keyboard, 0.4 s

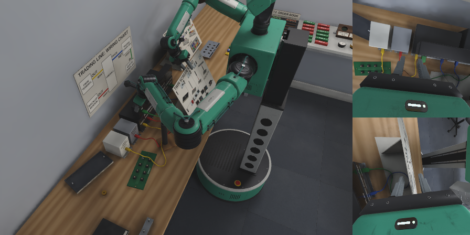R 65 937 1228, 54 84 3, 80 -50 -34, 40. L -204 963 931, -33 93 15, 41 0 91, 35. Base. Camera 1192, 0 75 66, 100 1 0

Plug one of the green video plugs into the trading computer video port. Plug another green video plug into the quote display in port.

R> a20 r31 s1
